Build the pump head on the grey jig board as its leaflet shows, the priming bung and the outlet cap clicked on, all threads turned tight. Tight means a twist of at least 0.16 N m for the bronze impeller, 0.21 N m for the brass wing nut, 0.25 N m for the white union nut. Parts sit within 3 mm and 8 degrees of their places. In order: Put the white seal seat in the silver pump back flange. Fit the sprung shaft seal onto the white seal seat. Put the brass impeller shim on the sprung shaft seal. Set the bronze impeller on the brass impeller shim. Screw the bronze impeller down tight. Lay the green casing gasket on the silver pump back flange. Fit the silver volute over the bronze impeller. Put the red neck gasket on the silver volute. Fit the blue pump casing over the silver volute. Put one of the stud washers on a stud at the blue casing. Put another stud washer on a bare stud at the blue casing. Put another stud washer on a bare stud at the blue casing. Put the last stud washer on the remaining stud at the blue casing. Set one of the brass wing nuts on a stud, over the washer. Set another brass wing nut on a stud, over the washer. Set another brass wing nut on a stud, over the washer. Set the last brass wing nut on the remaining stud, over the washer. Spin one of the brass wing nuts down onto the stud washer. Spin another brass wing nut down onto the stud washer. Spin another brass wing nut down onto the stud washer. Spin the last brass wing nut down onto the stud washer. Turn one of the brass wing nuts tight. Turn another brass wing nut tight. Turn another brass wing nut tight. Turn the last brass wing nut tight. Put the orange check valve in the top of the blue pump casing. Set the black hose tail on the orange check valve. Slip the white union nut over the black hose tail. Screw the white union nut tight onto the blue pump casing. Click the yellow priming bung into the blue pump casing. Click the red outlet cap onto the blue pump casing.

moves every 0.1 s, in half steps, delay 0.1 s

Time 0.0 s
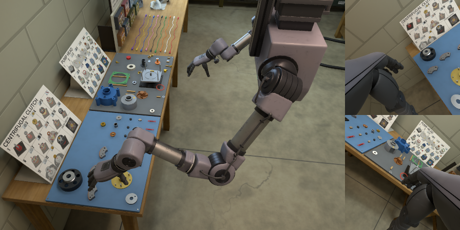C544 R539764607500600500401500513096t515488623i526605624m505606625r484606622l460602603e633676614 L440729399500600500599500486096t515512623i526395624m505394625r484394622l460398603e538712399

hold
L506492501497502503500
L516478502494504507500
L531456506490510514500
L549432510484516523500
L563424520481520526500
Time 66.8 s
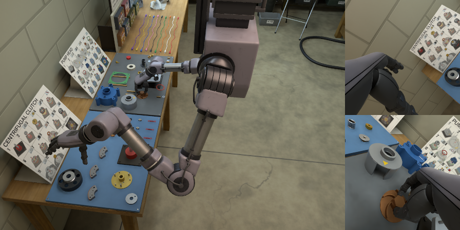C544 R451796604500600500400500493011t515528625i522565626m505543574r489540566l473538560e547725579 L407705411471594484591521463096t515512623i526395624m505394625r484394622l460398603e504713390

Rt500506498i499495498
Rt501515497i499489496m500500497r500500498l500500498
Rt502523494i499483493r500500497
Ri499481492m500500497r500500497l500500497
Rm500500497r500500497
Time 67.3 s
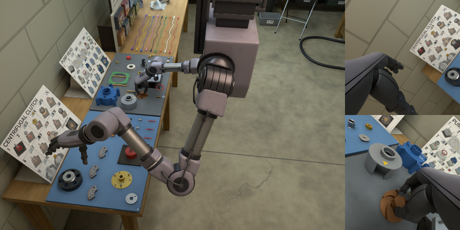C544 R451796604500600500400500493009t514529624i522563626m505544572r489540564l473538558e547725579 L407705411471594484591521463096t515512623i526395624m505394625r484394622l460398603e504713390

Rm500500497r500500497l500500498
Rt505520494m500500497r500500497l500500498
Rm500500497r500500497l500500498
hold
Rm500500497r500501497l500501498
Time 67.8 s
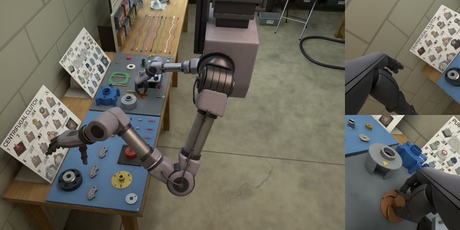C544 R451796604500600500400500493008t513529624i522562625m505544567r489540560l473538555e547725579 L407705411471594484591521463096t515512623i526395624m505394625r484394622l460398603e504713390

R500496502
R500488502t506521493m500500497l500501498
R500468500m500501498r500501499
R500448500
R500422502r500502499l500501499
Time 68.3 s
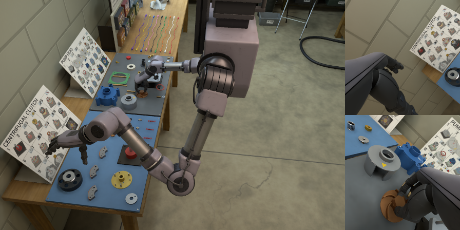C544 R451792604500600500400500493009t514529624i522563625m505544563r488541557l473539552e548725580 L407705411471594484591521463096t515512623i526395624m505394625r484394622l460398603e504713390

R500404500
R500396502500498498500
R500402506499494498500
R505420520498484500500
R513442536500470500500
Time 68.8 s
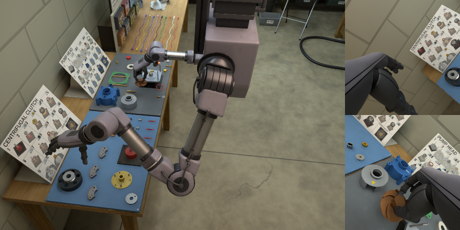C544 R451768605500600500400500491009t514530624i522563625m505545563r488543556l472540551e554719591 L407705411471594484591521463096t515512623i526395624m505394625r484394622l460398603e504713390

R521472555500454500500
R523492570498442500500
R524500576498438500500
R525500579498438500500
R526502577500438500500
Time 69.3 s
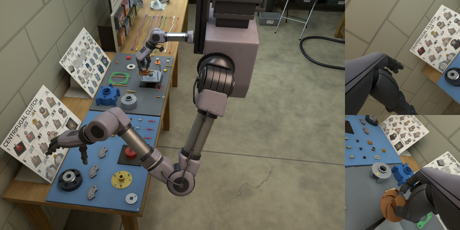C544 R456761620500600500414501450009t514530624i522563625m505545563r488543556l472540551e552701612 L407705411471594484591521463096t515512623i526395624m505394625r484394622l460398603e504713390

R524504574500440500500
R521512563498448500500
R516524550498458500500
R510540527500474500500
R504548509500488498500
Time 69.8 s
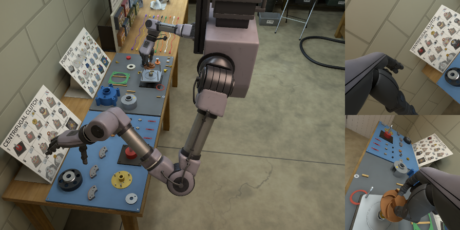C544 R462764638499600499449499414009t514530624i522563625m505545563r488543556l472540551e533698613 L407705411471594484591521463096t515512623i526395624m505394625r484394622l460398603e504713390

R501540502
R500528502
R500514502
hold
hold
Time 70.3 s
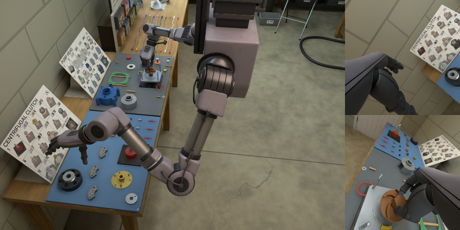C544 R463774639500600499453499412009t514530624i522563625m505545563r488543556l472540551e524700609 L407705411471594484591521463096t515512623i526395624m505394625r484394622l460398603e504713390

hold
R500502498
R500506498
R500508498
R500506500
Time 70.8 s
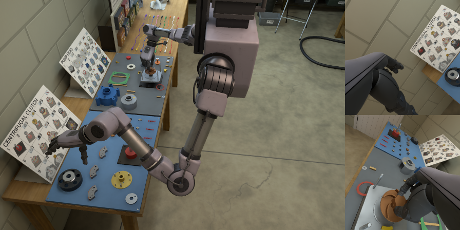C544 R463775639500600500453500412009t514530624i522563625m505545563r488543556l472540551e524700608 L407705411471594484591521463096t515512623i526395624m505394625r484394622l460398603e504713390

R500506502t505520494i498480492l500501500
R500508500
R500508500
R500506500
R500498500
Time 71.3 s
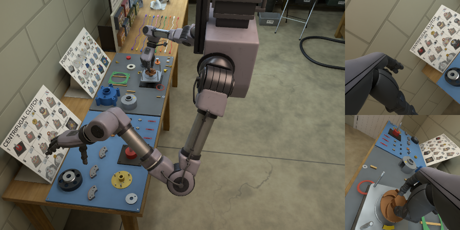C544 R463776639500600500453500412009t515529624i522563625m505545563r488543556l472541551e522700607 L407705411471594484591521463096t515512623i526395624m505394625r484394622l460398603e504713390

hold
hold
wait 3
R500500502502538500500
R501500502502578500500
R504500501500590500500
